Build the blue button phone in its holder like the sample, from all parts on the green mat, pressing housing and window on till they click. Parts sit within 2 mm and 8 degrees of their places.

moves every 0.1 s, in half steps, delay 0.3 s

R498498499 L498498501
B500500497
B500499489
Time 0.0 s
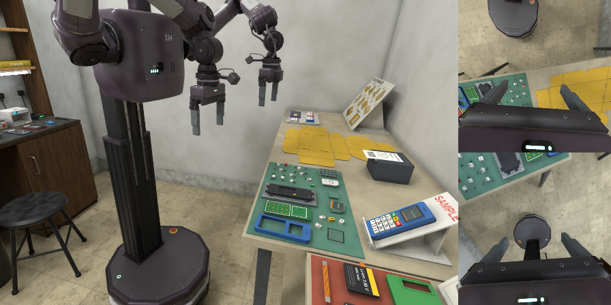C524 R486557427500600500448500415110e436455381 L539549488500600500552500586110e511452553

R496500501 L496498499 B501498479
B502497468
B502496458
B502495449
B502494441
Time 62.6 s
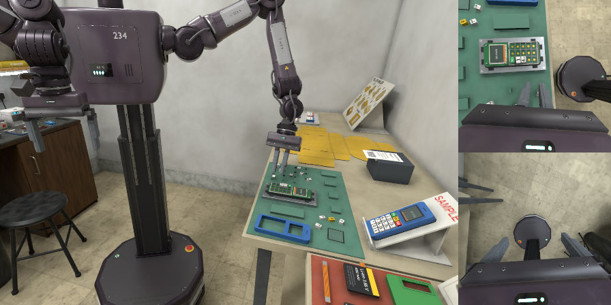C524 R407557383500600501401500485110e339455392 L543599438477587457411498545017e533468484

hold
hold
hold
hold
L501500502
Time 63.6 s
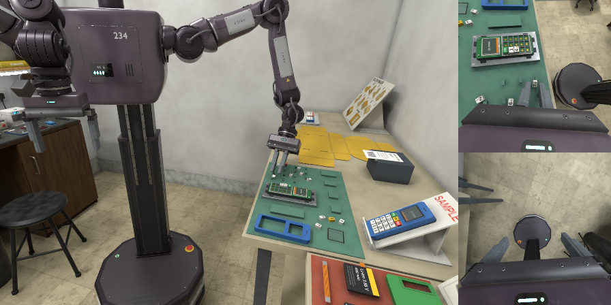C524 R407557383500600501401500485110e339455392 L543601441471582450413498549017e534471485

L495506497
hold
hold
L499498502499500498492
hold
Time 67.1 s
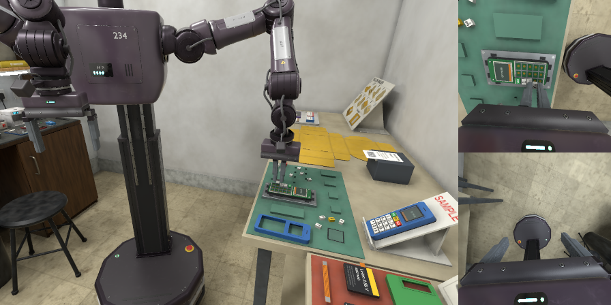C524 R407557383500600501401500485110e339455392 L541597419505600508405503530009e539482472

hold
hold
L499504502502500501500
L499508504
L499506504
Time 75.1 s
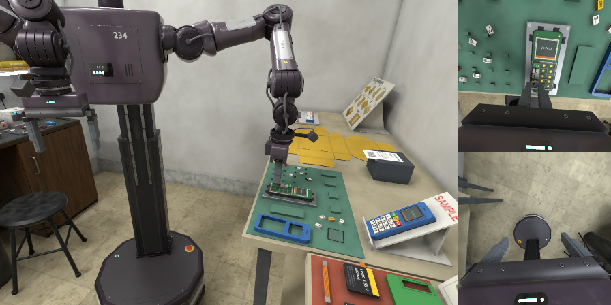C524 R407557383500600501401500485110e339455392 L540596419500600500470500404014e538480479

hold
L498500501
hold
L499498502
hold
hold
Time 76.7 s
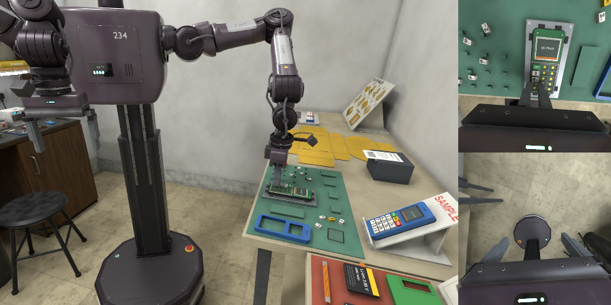C524 R407557383500600501401500485110e339455392 L540599419500600500470500404014e539483478

hold
hold
hold
hold
hold
hold
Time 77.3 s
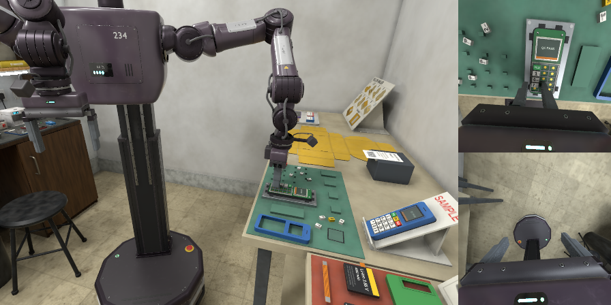C524 R407557383500600501401500485110e339455392 L540600419500600500470500404018e539483478

hold
L498488501
L499482504
L501484520502500508500
L505488540504498515503
L514492567506496521500
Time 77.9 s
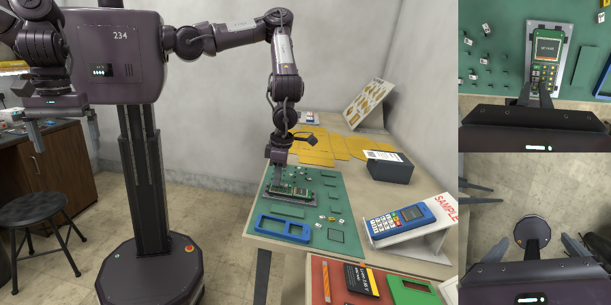C524 R407557383500600501401500485110e339455392 L540598420500600500470500404018e539482478

L521496590507496525500
L526498607507496527500
L529500612507494527500
L526504609507496527500
L523510599507496525500
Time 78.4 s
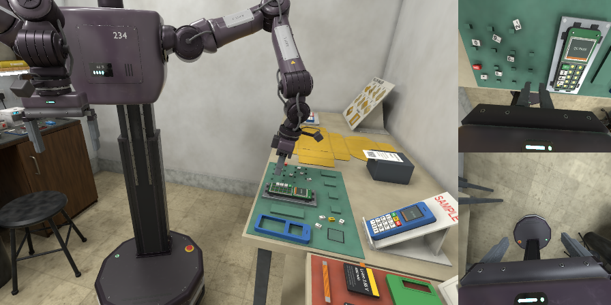C524 R407557383500600501401500485110e339455392 L544597439480598505473500404021e535471481

L517516576506496523500
L509518549505496517500
L503510526503498510500
hold
hold
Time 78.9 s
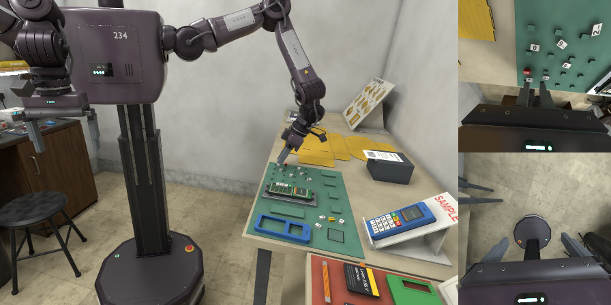C524 R407557383500600501401500485110e339455392 L550600462458590509477499403021e536474480

L496498501
hold
hold
L498500501
L498500499
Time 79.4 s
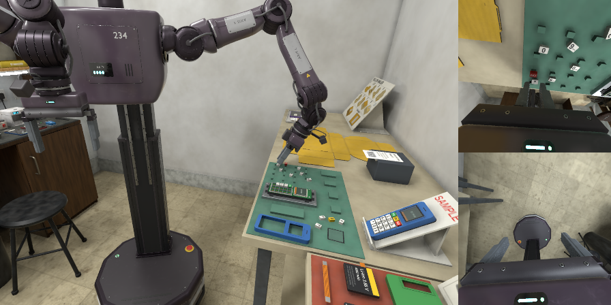C524 R407557383500600501401500485110e339455392 L550600463457590509478499403021e537475480

hold
hold
hold
L495504504501500502500
L493510504502498506500
L493510504
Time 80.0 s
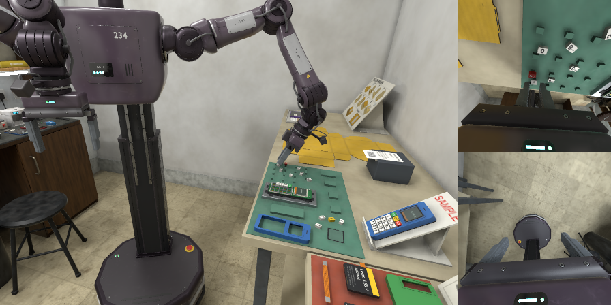C524 R407557383500600501401500485110e339455392 L550601463457590509478499403021e537475480

L495508504
hold
hold
L499498502498500501490
hold
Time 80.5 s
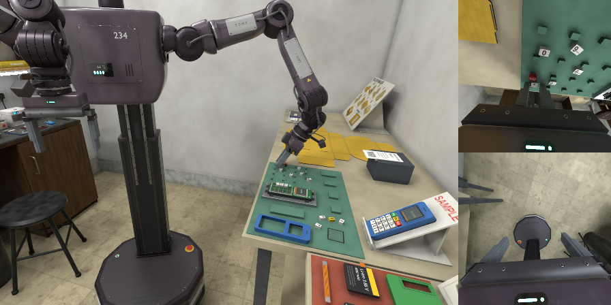C524 R407557383500600501401500485110e339455392 L549603463454588510478499402021e538478479

hold
hold
hold
hold
hold
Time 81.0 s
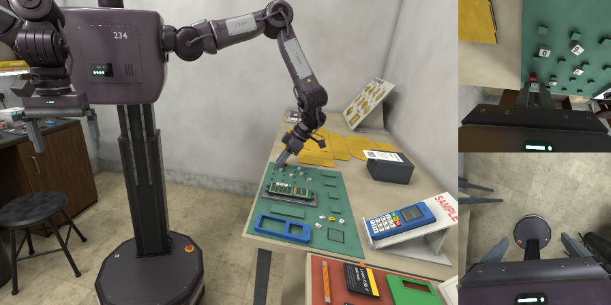C524 R407557383500600501401500485110e339455392 L549603463454588509478499402014e538478479

L496498501500500500497
L496498501500500500497
L497498503500500500497
L497498503499500498497
L497498503499500498506
L497498503500500500500
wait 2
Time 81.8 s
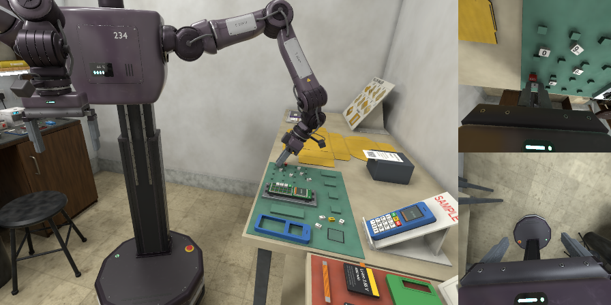C524 R407557383500600501401500485110e339455392 L549603463455589509478499402014e538478479

L496488501
L496478499
L493470483498502492500
L488468464495502483500
L479474437496504476500
L473482416495504474500
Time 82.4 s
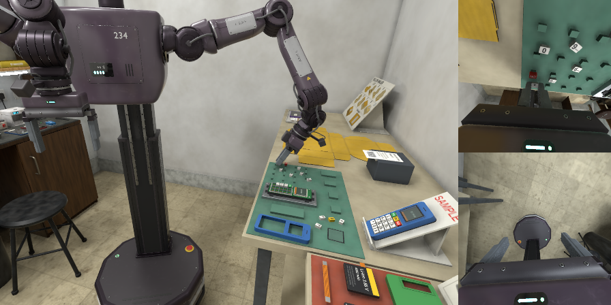C524 R407557383500600501401500485110e339455392 L549600462455589509478499402014e536474480

L468488399493504473500
L466492391491506469500
L465498396491506469500
L468502405493504473500
L476506430492504477500
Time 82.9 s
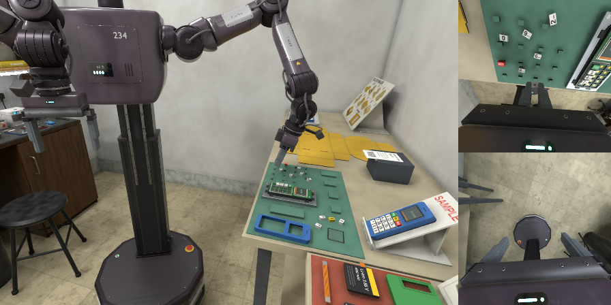C524 R407557383500600501401500485110e339455392 L543595441477597505474499403014e535470481

L485508454493504481500
L492504477497502488500
hold
L499498502
hold
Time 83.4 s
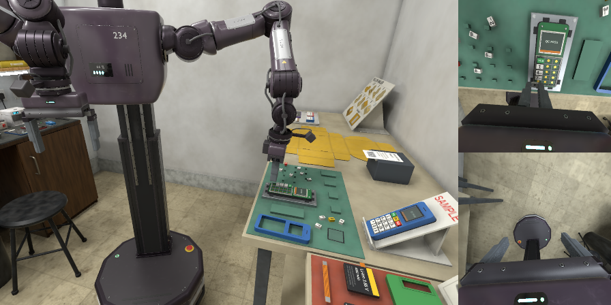C524 R407557383500600501401500485110e340455392 L537597420499600500470500405014e538480478

hold
hold
hold
L497498503
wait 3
L499504502
L499510502
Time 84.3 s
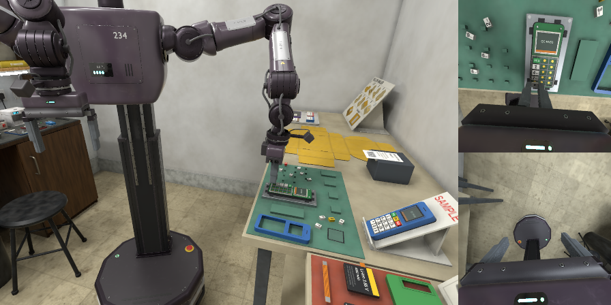C524 R407557383500600501401500485110e339455392 L537597420500600500470500405014e538480478

L499512502
L499510502
hold
L497500503
hold
hold
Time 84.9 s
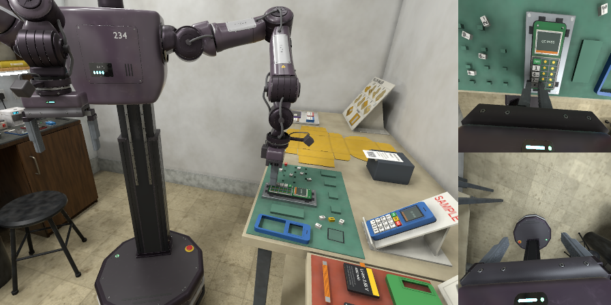C524 R407557383500600501401500485110e339455392 L537600420500600500470500405014e539482478

hold
L499500502500500500515
L499500502500500500504
hold
hold
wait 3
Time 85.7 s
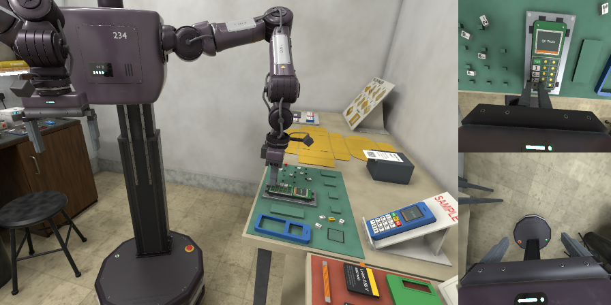C524 R407557383500600501401500485110e340455392 L537600420500600500470500405024e539482478

hold
hold
hold
L498496501
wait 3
L499490502
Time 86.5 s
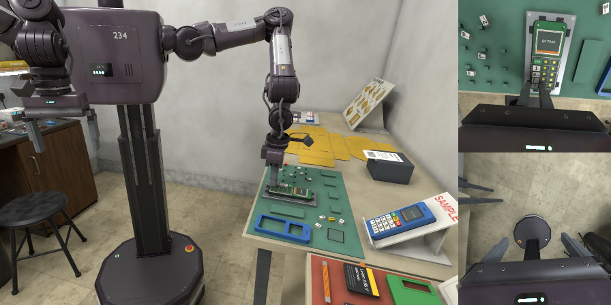C524 R407557383500600501401500485110e339455392 L537600420500600500470500405018e539482478

L500482506
L505482519
L515490537500500500503
L528494565
L539496589
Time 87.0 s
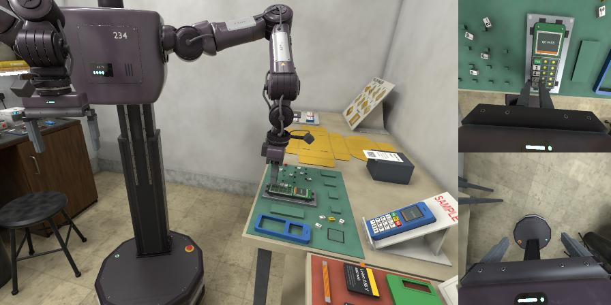C524 R407557383500600501401500485110e339455392 L538597422500600500470500405018e538479479

L547498603
L551500610
L550502606
L545504595
L532508572500498500500
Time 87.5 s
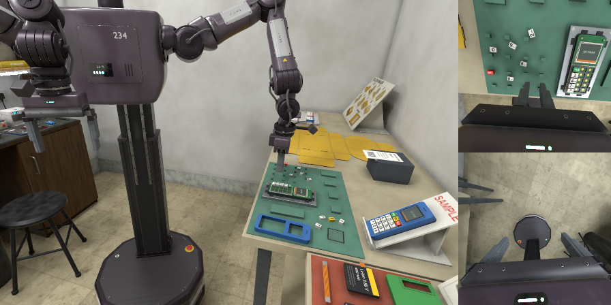C524 R407557383500600501401500485110e339455392 L549597445500600500470500405021e531463483

L520510550
L507506527
hold
hold
hold
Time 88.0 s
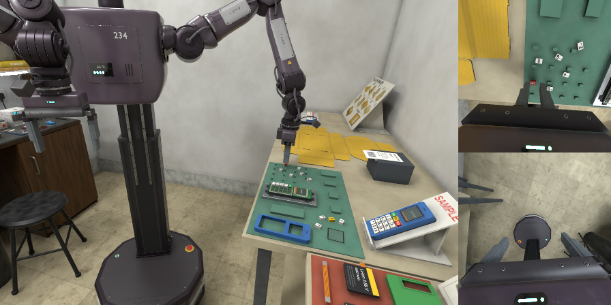C524 R407557383500600501401500485110e339455392 L557599463500600500471500404021e529461484

hold
L498508501
L498516501
L499514502
L499508502
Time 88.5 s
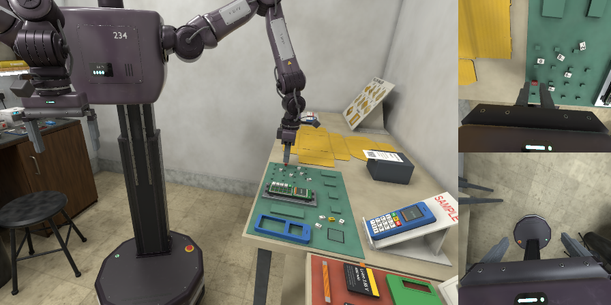C524 R407557383500600501401500485110e339455392 L557600463500600500471500404021e530462484

hold
hold
L498498501499500498490
hold
hold
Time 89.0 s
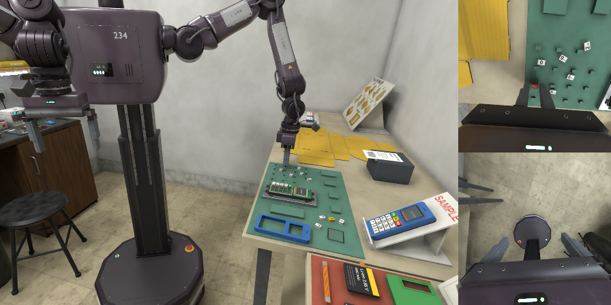C524 R407557383500600501401500485110e339455392 L557602463500600500471500404021e531464484

hold
hold
hold
hold
L499498502500500500497
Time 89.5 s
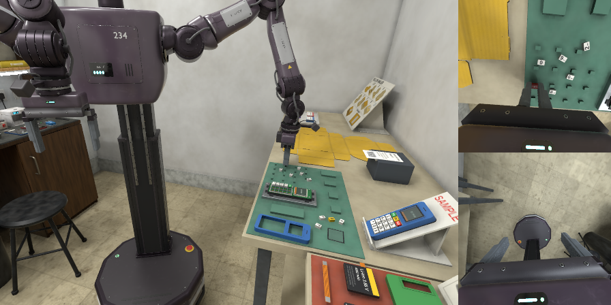C524 R407557383500600501401500485110e339455392 L557602463500600500471500404014e531464484

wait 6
L498488501
L498478499
L494474487
L490478470
L486480442
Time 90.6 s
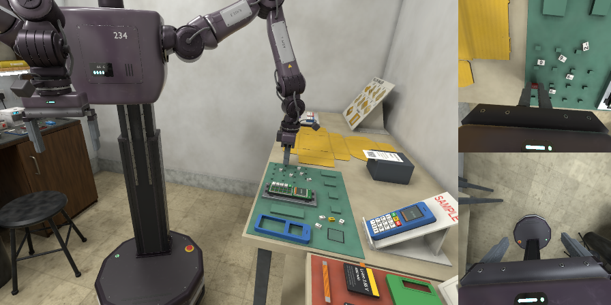C524 R407557383500600501401500485110e339455392 L557600462500600500471500404014e530462484

L481484418
L479488400
L477492388
L476494384500502500500
L475496387
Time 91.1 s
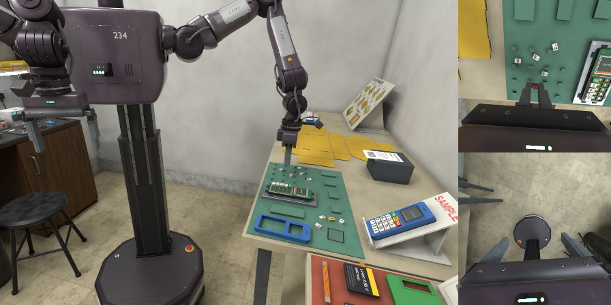C524 R407557383500600501401500485110e339455392 L553596444500600500471500404014e531464482

L476500397
L479502410
L486504433
L491506459
L493504483
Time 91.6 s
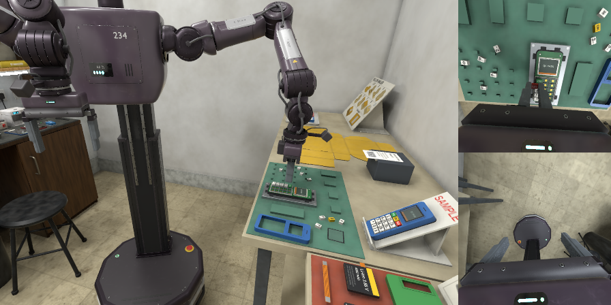C524 R407557383500600501401500485110e339455392 L548596414500600500470500405014e540485476

hold
hold
hold
hold
L498504501
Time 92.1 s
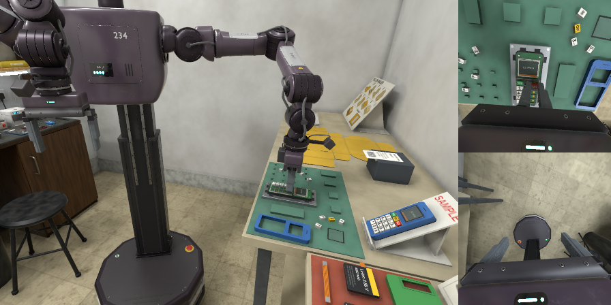C524 R407557383500600501401500485110e339455392 L547597409500600500470500404014e541496475

L496510501498500501500
L497512503
L499508504
L499504504
hold
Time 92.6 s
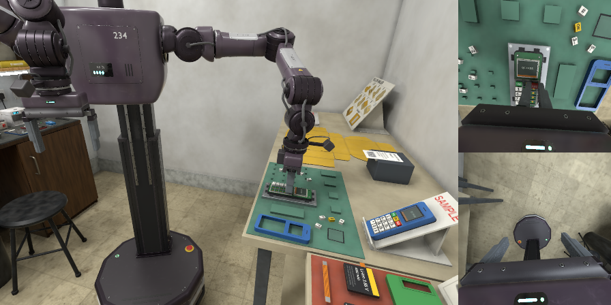C524 R407557383500600501401500485110e339455392 L547599408500600499470499405014e541498475

hold
hold
L497496505
L497492505
hold
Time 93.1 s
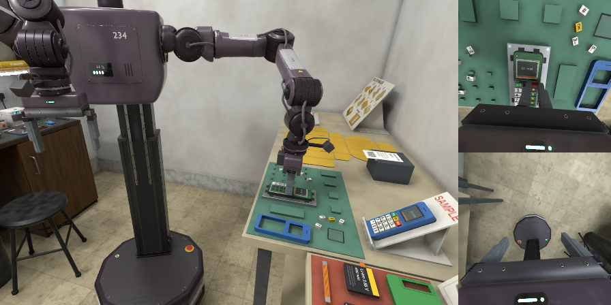C524 R407557383500600501401500485110e340455392 L547599408500600499470499404014e541498475

hold
L497500505
L499506504
hold
hold
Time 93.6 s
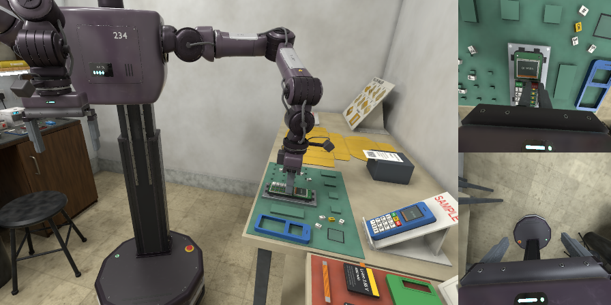C524 R407557383500600501401500485110e339455392 L547599408500600499470499405014e541497475

L497498503
hold
hold
hold
hold
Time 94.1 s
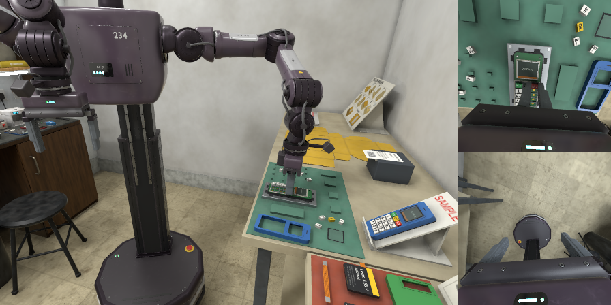C524 R407557383500600501401500485110e339455392 L547600408500600499470499404014e541498475

hold
L497496503500500500514
L497496503500500500504
L499498502
hold
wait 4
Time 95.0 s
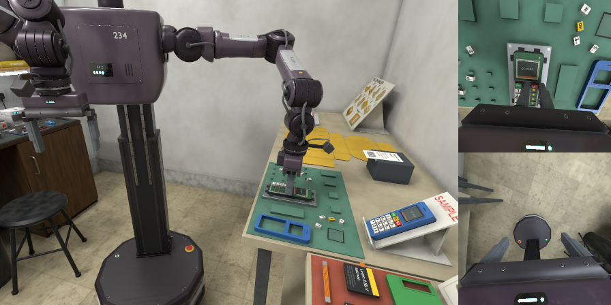C524 R407557383500600501401500485110e339455392 L547600408500600500470500404018e541499475

L497488505
L499478502500506500500
L508480490500526500500
L518488476499548498503
L526496468499556498500
L529500463500556500500e491578467
L527500461500554500500e494546454
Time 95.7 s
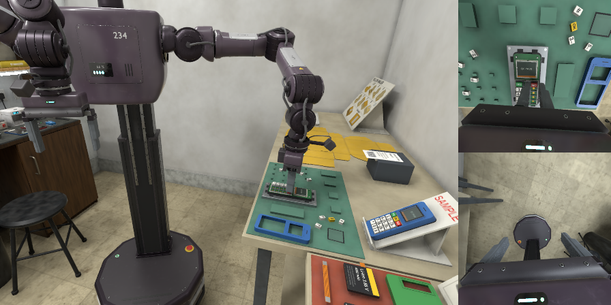C524 R407557383500600501401500485110e339455392 L549596406500600499458499409018e541504475

L528500459499556498500e495522445
L531502456499562498500e494516440
L534504451499564498500e491510432
L531512456499564498500e490506434
L525518464499562498500e488506443
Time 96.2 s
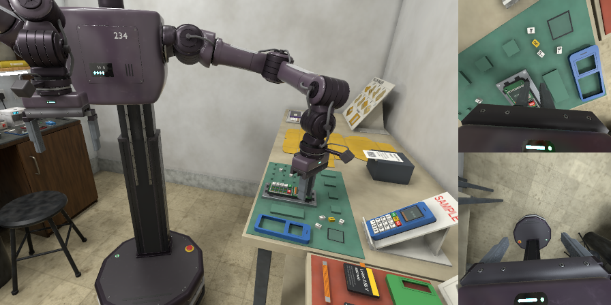C524 R407557383500600501401500485110e339455392 L557597395500600500417500444021e539515463

L516514481499542498500
L505502495
hold
hold
L497506503498498501500
